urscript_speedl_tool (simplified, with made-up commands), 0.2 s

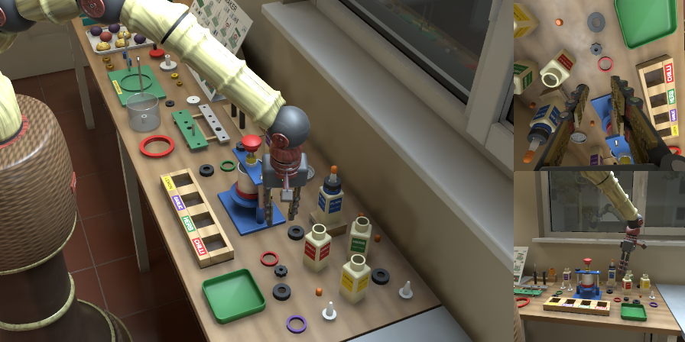R 66 968 1015, -1 98 18, -100 0 -6, 36. Base. Camera 2001, 1 64 77, 100 -1 0

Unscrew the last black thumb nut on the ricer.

speedl(in_tool([-0.069, 0.016, -0.061, 0.15, 0.01, 0.67]), a=5)
rq_move(185)
set_base([0.000, 0.000, 0.00])
